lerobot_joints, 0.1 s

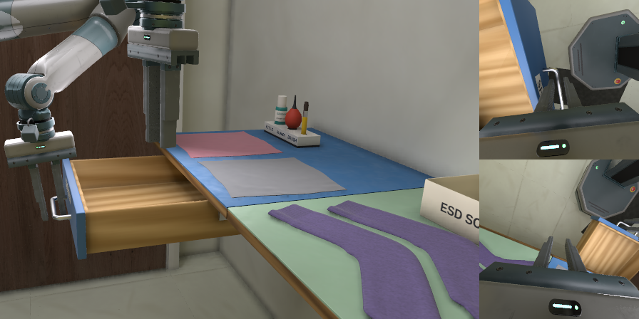R joints 135 59 -121 126 -68 85 -137, 447 -330 961, 0 0 -100, -28 96 0, 32. L joints 104 -5 -121 140 -111 65 57, 298 -21 731, 12 0 -99, -99 1 -12, 25. Torso joints 564. Base. Camera 256 -1054 1139, 40 88 -27, 92 -40 6
{"right_j1.pos": 134.7, "right_j2.pos": 59.1, "right_j3.pos": -121.4, "right_j4.pos": 125.8, "right_j5.pos": -67.9, "right_j6.pos": 85.0, "right_j7.pos": -136.8, "right_grip.pos": 25, "left_j1.pos": 103.8, "left_j2.pos": -4.6, "left_j3.pos": -120.5, "left_j4.pos": 140.0, "left_j5.pos": -110.9, "left_j6.pos": 64.7, "left_j7.pos": 57.2, "left_grip.pos": 19, "t1.pos": 564.3, "forward.pos": 0.0, "left.pos": 0.0, "turn_left.pos": 0.0}

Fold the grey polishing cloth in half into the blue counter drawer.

{"right_j1.pos": 134.7, "right_j2.pos": 59.2, "right_j3.pos": -121.4, "right_j4.pos": 125.8, "right_j5.pos": -67.9, "right_j6.pos": 85.0, "right_j7.pos": -136.9, "right_grip.pos": 25, "left_j1.pos": 104.1, "left_j2.pos": -4.5, "left_j3.pos": -120.3, "left_j4.pos": 139.6, "left_j5.pos": -110.3, "left_j6.pos": 64.5, "left_j7.pos": 56.4, "left_grip.pos": 19, "t1.pos": 564.3, "forward.pos": -0.1, "left.pos": 0.0, "turn_left.pos": 0.0}
